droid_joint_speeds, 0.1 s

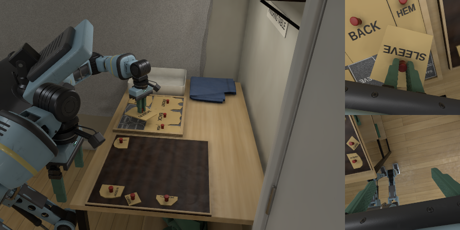R joints 158 62 -82 116 -56 115 -117, 372 -304 296, 0 0 -100, 0 -100 0, 110. L joints 109 81 -67 116 92 -99 0, 427 426 84, 0 -1 -100, -58 -82 0, 15. Torso joints 318. Base. Camera 635 -852 809, -4 86 -50, 100 6 3

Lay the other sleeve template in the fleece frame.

[0.00, 0.00, 0.00, 0.00, 0.00, 0.00, 0.00, 0.00, -0.21, 0.59, 0.00, -0.24, 0.03, 0.27, 0.45, 1.00, 0.000, 0.000, 0.000, 0.00]
